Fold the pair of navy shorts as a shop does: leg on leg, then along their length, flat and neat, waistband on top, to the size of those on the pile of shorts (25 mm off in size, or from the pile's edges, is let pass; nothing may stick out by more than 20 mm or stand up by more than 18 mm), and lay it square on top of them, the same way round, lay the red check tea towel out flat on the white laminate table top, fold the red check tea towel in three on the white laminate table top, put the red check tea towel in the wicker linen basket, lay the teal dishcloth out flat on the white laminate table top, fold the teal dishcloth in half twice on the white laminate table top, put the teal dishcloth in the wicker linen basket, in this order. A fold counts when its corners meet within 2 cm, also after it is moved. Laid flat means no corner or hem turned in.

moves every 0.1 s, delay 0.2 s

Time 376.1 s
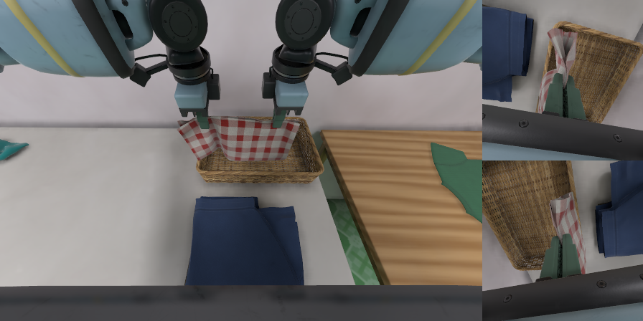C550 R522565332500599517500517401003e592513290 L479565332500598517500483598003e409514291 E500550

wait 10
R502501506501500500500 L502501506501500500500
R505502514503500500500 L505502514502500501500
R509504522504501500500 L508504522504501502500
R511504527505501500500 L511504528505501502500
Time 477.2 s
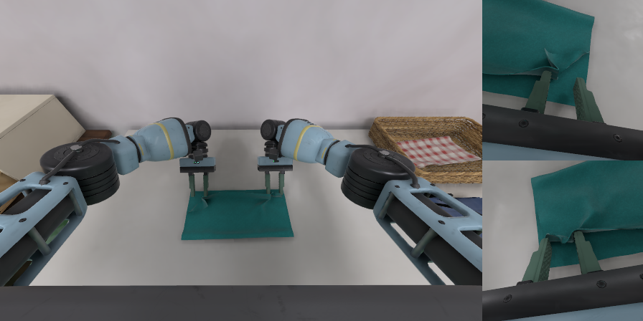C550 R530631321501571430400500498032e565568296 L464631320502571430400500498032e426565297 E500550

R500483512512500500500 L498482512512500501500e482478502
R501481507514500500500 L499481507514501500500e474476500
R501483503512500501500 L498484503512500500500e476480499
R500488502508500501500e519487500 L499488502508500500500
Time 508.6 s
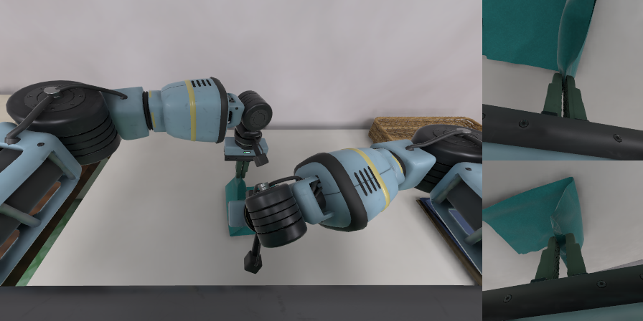C550 R503609295483590539401486490011e586555296 L499609325488598487401486490005e438539301 E500550

R497500500 L497500500 B500497500
R495500501 L495500501 B500495500
R493500501 L493500501 B500493500
R492500500 L492500500 B500492500
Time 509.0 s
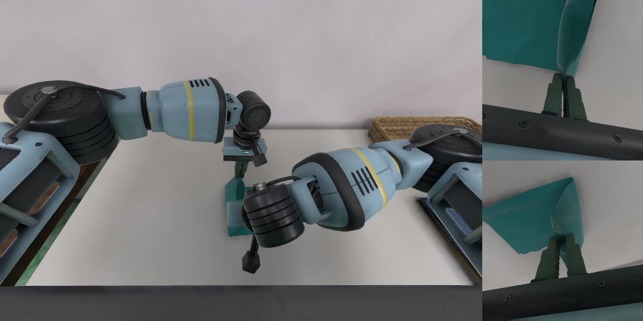C550 R503609295483590539401486490011e585555296 L499609325488598486401486490005e437539301 E500550

R491500499 L491500500 B500491500
R490500500 L489500500 B500490500
R489500500 L488500500 B500489500
R488500500e487498503 L488500500 B499488500
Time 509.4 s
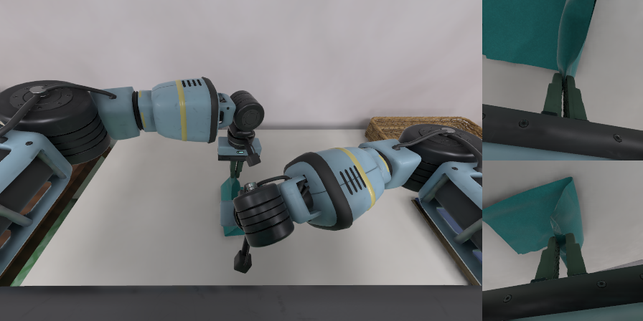C550 R499609295483590539401486490011e581556297 L495609325488598487401486490005e433539301 E500550

R486500500e485497503 L487500501 B499487501
R485500500 L486500500 B500486501
R485500500 L485500500 B500485500
R485500501 L484501501 B500484500
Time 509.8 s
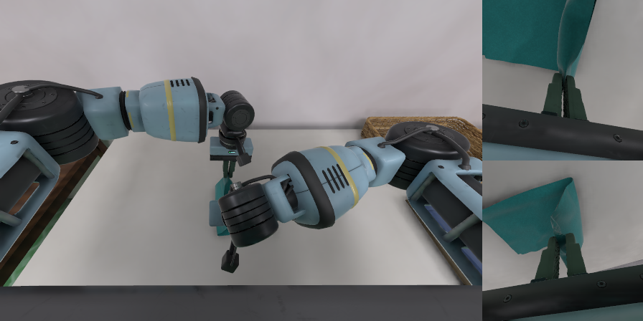C550 R493609295483590539401486490011e575555298 L489609325488598487401486490005e428539301 E500550

R484500500 L484500500 B500484500
R483500499 L483499500 B500483500
R483500500 L483500500 B499483500
R483499501 L483500501 B499483500
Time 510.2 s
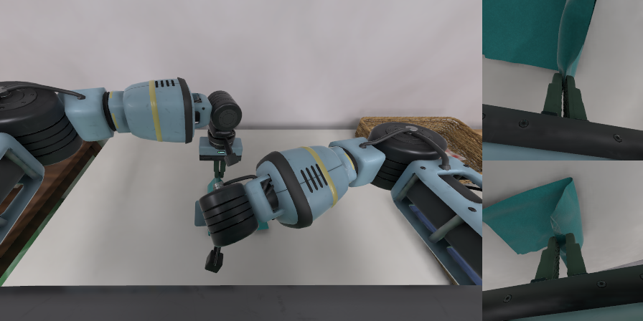C550 R486609296484591539401486490011e568556299 L482610325488598487401486490005e421539300 E500550

R483499500 L483500500e487496497 B500484500
R482500500e483498500 L482500500 B500484501
R483500501e484497500 L483500501499501500500 B500483501
R484499500e485498499 L484500501 B500484500
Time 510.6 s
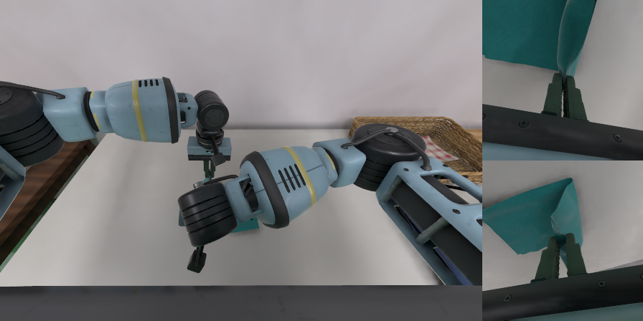C550 R479608296483590539401486490011e561557299 L476609326488598487401486490005e416538299 E500550

R485500500 L485500500500500501500 B500485500
R484500501 L485500500 B499485500
R485501500 L485501500 B499486500
R487500499 L487500500 B500487500
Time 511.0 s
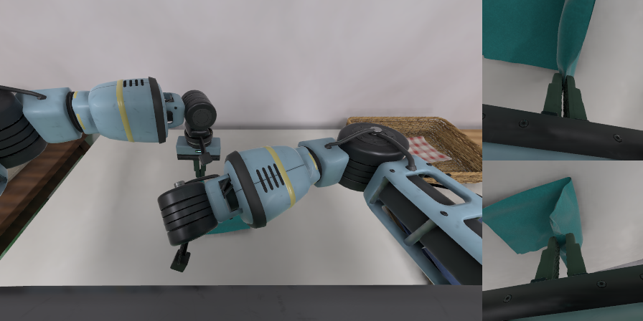C550 R472609296483590539401486490011e554556299 L468609326487598486401486491005e410537297 E500550

R488500500 L488499500 B500487500
R488500501 L488500501 B500488500
R490500500 L489500501 B500490500
R491500499 L491500500 B500491500
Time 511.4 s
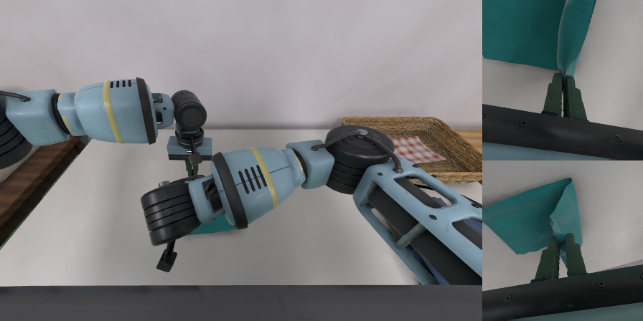C550 R466609296484590539401486490011e548557298 L462610326487598486401486491005e405537295 E500550

R492500500 L492500500 B500493500
R494500500 L494500500 B500494501
R495500500 L495500500 B500495500
R496500500 L496500500 B500496500
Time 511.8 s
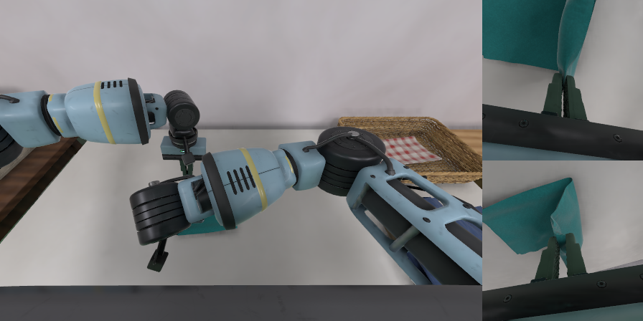C550 R462609296483590539401486490011e545557297 L458610326487598486401486491005e402537294 E500550

L498500500
R499500500
L499500500
hold
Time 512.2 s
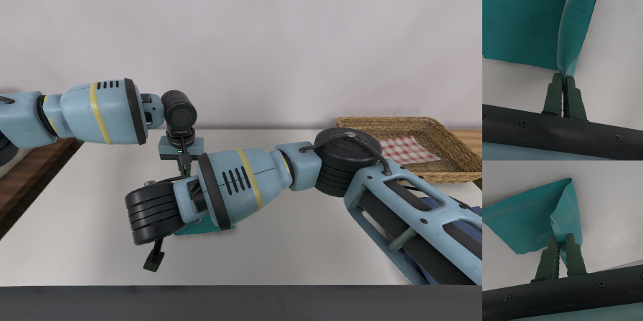C550 R461609296483590539401486490011e543557297 L457610326487598486401486491005e401537293 E500550

hold
R505503500500500503500 L505503500500500503500
R510506501499500506500 L510506500500500506500
R516510502499500510500 L516510501499500510500
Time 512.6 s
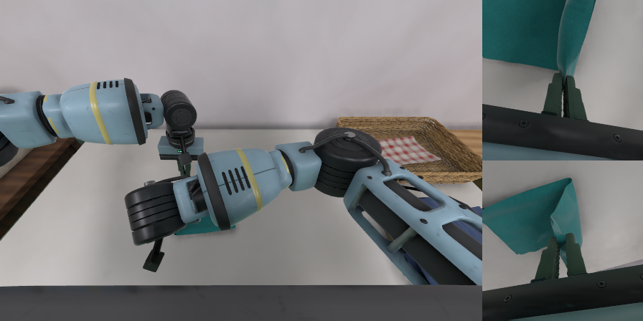C550 R461609296483590539402486490011e543557297 L457610326487598487402485490005e401537293 E500550

R519512502499500512500 L520512501499500512500
R521514501499500513500 L521513501499500514500
R521515501498500514500 L521513501499500514500
R521516501498500514500e546518492 L520515501499500513500
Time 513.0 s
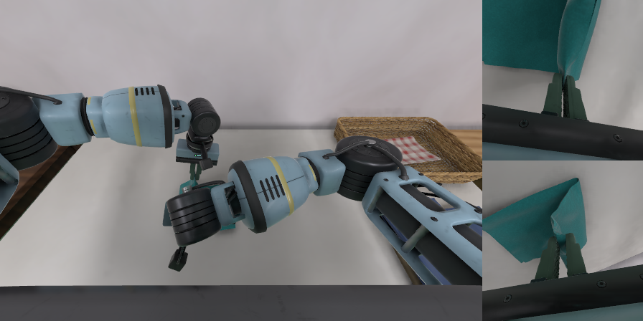C550 R468613297470587538405471491011e556562297 L464614326472595485405471491005e413539298 E500550

R520517501499500513500 L519516501499500513500
R518518501499500513500 L518517501499500513500
R517519501499500513500 L517519501499500513500
R517519502499500513500 L516519501499500512500
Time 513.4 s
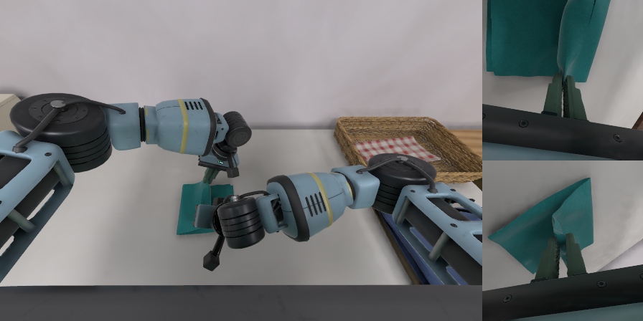C550 R477620297453580536413452492011e575571294 L473621327454587483413452492005e433544301 E500550

R516519502499500512500 L515518501499500512500
R513516501499500509500 L512515501500500510500
R509512501499500507500 L509511500500500507500
R504506501 L504506501
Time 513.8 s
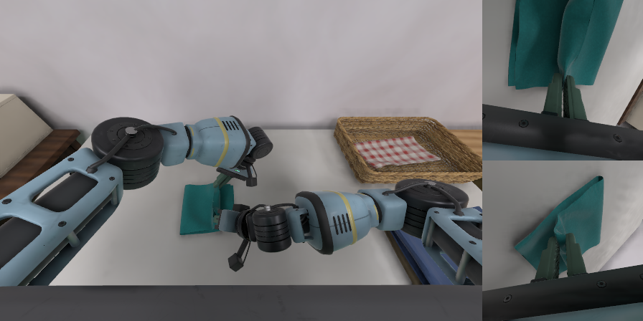C550 R484628297439571535423437493011e592580285 L479629327438577481423436493004e453554299 E500550

R502502500500500501500 L501502500500501501500
R500500500e500497502
L499500500500500500500
hold
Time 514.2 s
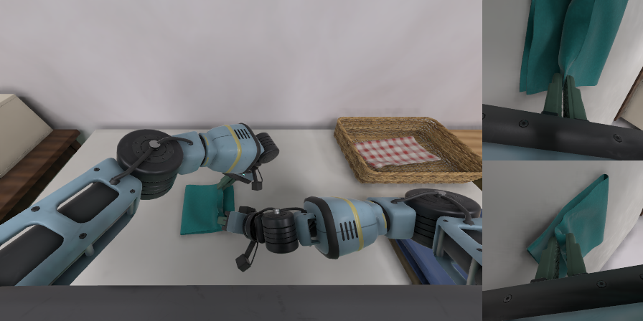C550 R485630297435568535426433493011e597583281 L481631327435574482426433493004e460558296 E500550

R501500500 L501500500
R504502500 L505502500
R508504501 L508503501
L506503501
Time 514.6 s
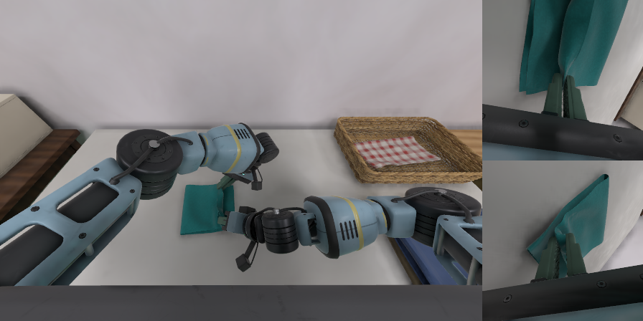C550 R486630297435568535426433493011e597582281 L481631327435574482426433493004e460558296 E500550

R502501500 L502501500
hold
hold
R498498500500500500529 L498498500500500500536
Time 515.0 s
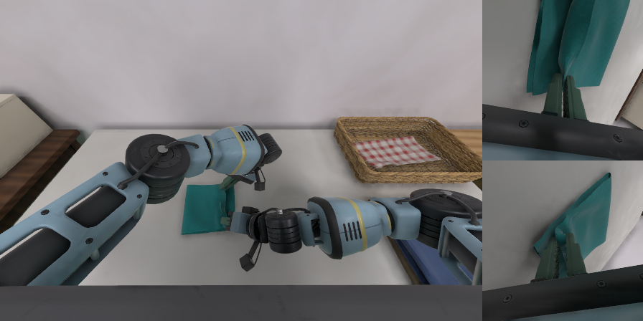C550 R488632298435568535426433493011e599582280 L483632327435574482426433493004e463559295 E500550

R497497500 L496496500
R496496500 L494495499e494492504
R496499500 L494495499
R497500500 L496497500
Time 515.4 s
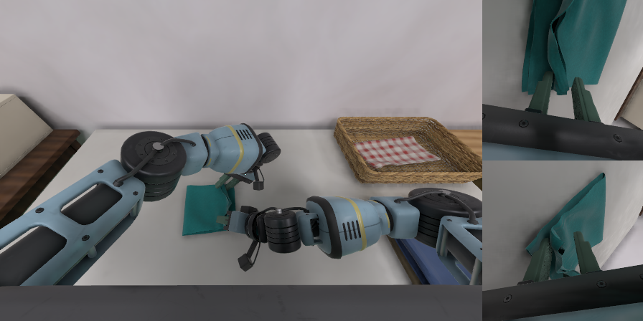C550 R487630298435567535426433493031e598582281 L482631327435574482426433493027e462559296 E500550

R497499499 L496497500
hold
hold
hold
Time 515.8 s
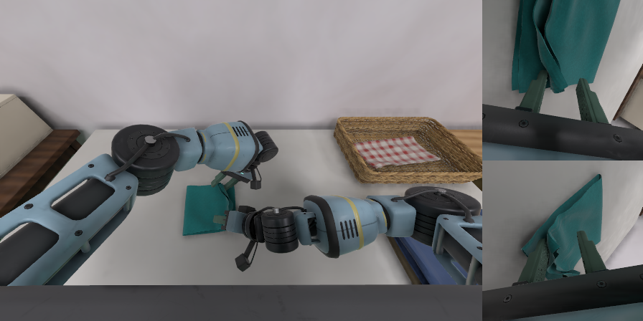C550 R485629297435568535426433493040e597582282 L480630327435574482426433493040e459556297 E500550

hold
R501500501500500497500 L501501500500500497500
R502500501501500493500 L503502500500500493500
R504500501501500488500 L504503502501500488500
R507501501501500484500e483483517 L506504502502500484500
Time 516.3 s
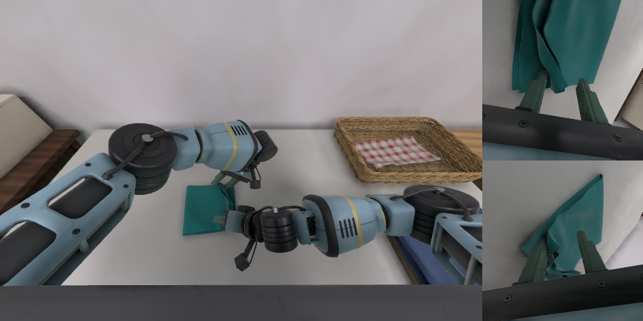C550 R485629297437569535425434493040e596581282 L480630327436575482425434493040e458556297 E500550

R509500501502500483500e482482517 L509504502502500483500
R511500501502500484500e484484514 L512504501501500484500
R516501501501500487500e493487509 L516502501501500487500
R520501502501500490500e502489504 L519501502501500490500
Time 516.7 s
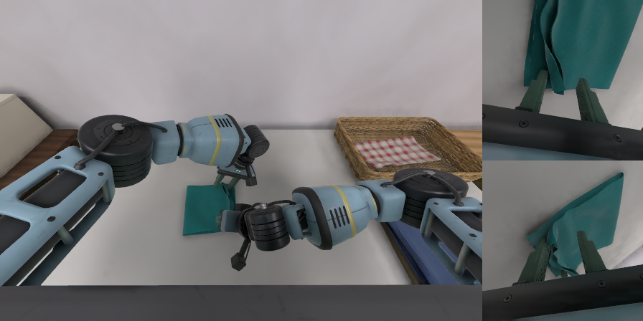C550 R488629298452580536413452492040e590575288 L483631328453587484413452492040e448553300 E500550

R522501503501500492500 L522501502501500492500
R522501503501500493500 L522501503501500493500
R521501502500500494500 L521501502500500495500
R520499502500501495500 L521499502500500495500
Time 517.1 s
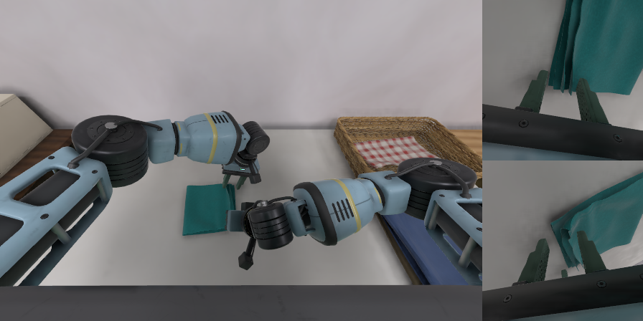C550 R497630299467586538406468491040e589570291 L492631328469594485406468491040e446553300 E500550

R518494502500500496500e510488500 L519495501501500495500e509496499
R516489502501500495500 L516490501501500495500
R513485501501500494500 L512485502501500495500
R510484501500500495500 L509484501500500495500
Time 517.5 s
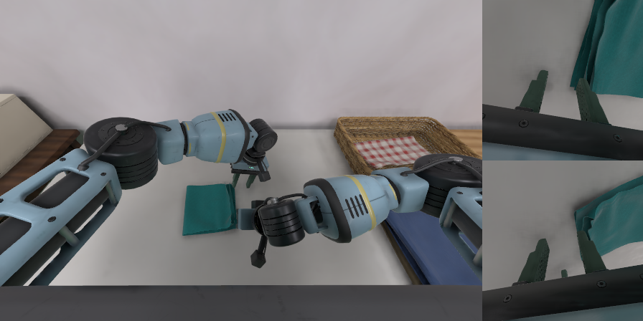C550 R505628300473588538404475491040e594567290 L501630329477596486404475491040e451554299 E500550

R507486501500500496500 L507485501500500496500
R505490501500500497500 L505490500500500497500
R502494500500500498500 L503495500
hold
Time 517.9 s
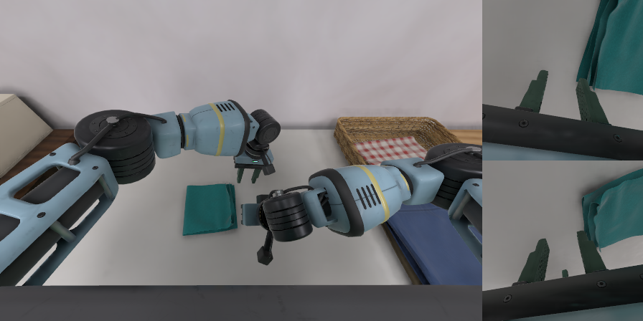C550 R509622300479590539402482490040e596561291 L505624330483598486402482491040e450550300 E500550

L500500500
hold
R499501500500500500492 L499500500500500500492
R496500500 L496500500501500499500
R491500499500500499500 L492500500
